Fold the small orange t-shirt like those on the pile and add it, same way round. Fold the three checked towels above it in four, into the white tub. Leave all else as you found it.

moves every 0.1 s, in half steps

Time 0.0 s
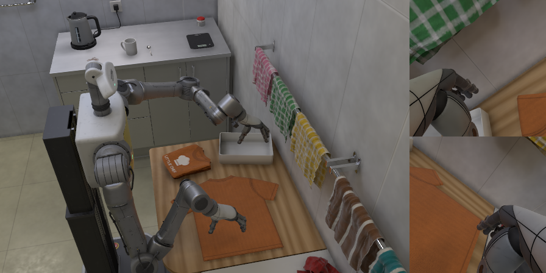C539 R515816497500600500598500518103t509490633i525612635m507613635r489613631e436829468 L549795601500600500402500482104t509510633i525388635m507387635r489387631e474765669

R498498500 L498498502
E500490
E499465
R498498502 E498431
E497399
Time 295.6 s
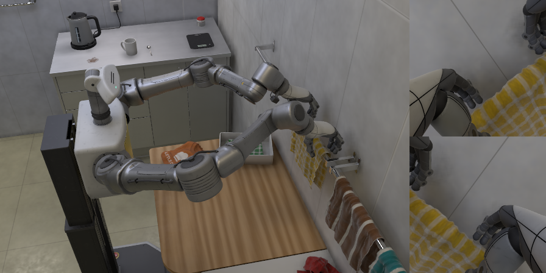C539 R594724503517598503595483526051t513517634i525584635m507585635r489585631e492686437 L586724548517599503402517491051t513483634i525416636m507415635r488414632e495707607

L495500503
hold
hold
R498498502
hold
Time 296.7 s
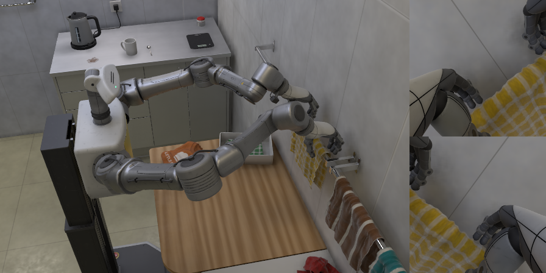C539 R594724503517598503595483526051t513517634i525584635m507585635r489585631e492686437 L586724548517599503402517491051t513482634i525416636m507416635r488415632e495708608

Rt501507500i500495500m500495500r500495500 Lt501493500i500506500m500505500r500505500
Ri500495500r500495500 Lm500505500r500506500
Rt501504500i500495500m500495500r500495500 Lt501495500i500506500m500505500r500506500
Rt501504500i500495500m500495500r500495500 Lt501496500i500506500m500505500r500506500
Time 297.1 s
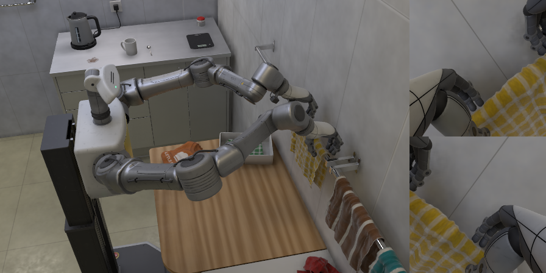C539 R594724503517598503595483526037t514525634i525577635m507578635r489578631e492686437 L586724548517599503402517491036t514475634i525423636m506422635r488422632e495708608

Ri500495500m500495500r500495500 Lt501496500i500506500m500505500r500506500
Rt501503500i500495500m500495500r500495500 Lt501496500i500506500m500505500r500506500
Rt501504500i500495500m500495500r500495500 Lt501496500i500506500m500505500r500506500
Ri500495500m500495500r500495500 Lt501496500i500506500m500505500r500506500
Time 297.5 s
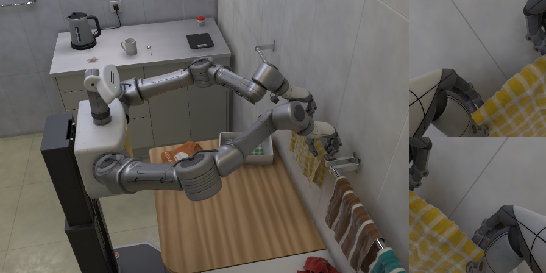C539 R594724503517598503595483526028t515528634i525572636m507573635r489573631e492686437 L586724548517599503402517491026t515471634i525429636m506428635r488429632e495708608

Rt501504500i500495500m500495500r500495500 Lt501496500i500507499m500505500r500506500
Rt501504500i500494500m500495500r500495500 Lt501496500i500509499m500505500r500506500
Ri500493499m500495500r500495500 L494498501t501496500i500504499m500505500r500506500
Rt501504500i500492499m500495500r500495500 Lt501496500m500506500r500506499
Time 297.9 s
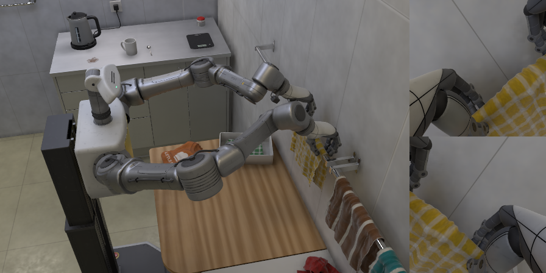C539 R595724504517598503595483526020t516533634i525569636m507568636r489567631e493685437 L586724548517599503402517491019t516467634i526431637m506433636r488436632e495707608

Rt501504500i500497499m500494499r500495500 Lt501495500m500507499r500507499
Rt501505500i499497499m500493499r500494500 Lt501494500i499503499m500503499r500508499
Rt501506500m500498499r500493499 Lt501494499i499506499m500504498r500503499
Rt501504499i499495499m499496498r500497499 Lt501489497i499509498m500506497r501506498
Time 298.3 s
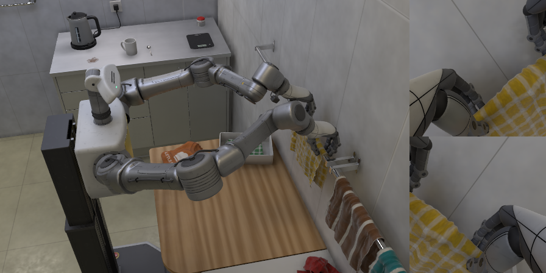C539 R595724504518598503595482527019t516533635i525569636m507568637r489565633e492685437 L586724548517599503402517491019t516467635i525431637m507433637r488436633e495707608

Rt501509497i499492498m499494497r500495498 Lt502485495i498512497m500508497r501507497
Rt501513496i499489497m500493497 Lt502485495r500506498
Rt502515496i499489497m500492498 Lt502485496
Rt502515496 Lt501486496
